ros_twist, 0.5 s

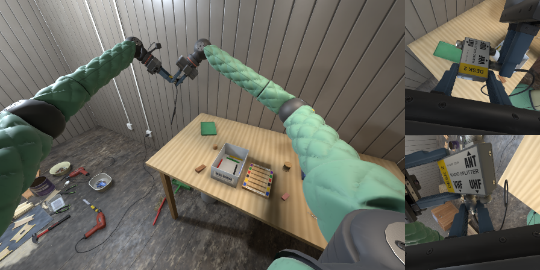R 916 -191 453, 17 69 -71, -17 -69 -71, 17. L 979 -177 459, -17 -69 -71, -97 24 0, 50. Camera 150 -37 686, 74 -30 -60, -37 -93 0

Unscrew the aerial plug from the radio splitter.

right_twist: {linear: {x: 0.001, y: 0.000, z: -0.007}, angular: {x: 0.65, y: -0.16, z: -0.01}}
right_gripper: {position: 0.032}
left_twist: {linear: {x: 0.000, y: 0.002, z: -0.021}, angular: {x: -0.66, y: 0.16, z: 0.01}}
left_gripper: {position: 0.040}
